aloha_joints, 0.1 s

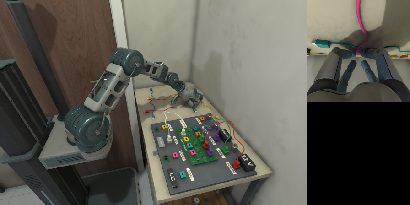R joints 62 -100 46 85 19 6 -28, 692 150 27, 71 14 -69, 34 79 51, 27, tips 0 -22 157, 23 0 157, 0 24 157, -23 0 158. Torso joints 545. Base. Camera 295 -598 562, 14 82 -56, 98 -20 -5
[1.086, -1.752, 0.800, 1.476, 0.335, 0.110, -0.491, 0.17, 0.000, -0.022, 0.157, 0.023, 0.000, 0.157, 0.000, 0.024, 0.157, -0.023, 0.000, 0.158, 0.545, 0.000, 0.000, 0.000]

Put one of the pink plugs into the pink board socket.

[1.083, -1.750, 0.807, 1.475, 0.335, 0.107, -0.490, 0.14, 0.000, -0.021, 0.156, 0.020, 0.000, 0.157, 0.000, 0.021, 0.157, -0.019, 0.000, 0.156, 0.545, 0.000, 0.000, 0.000]
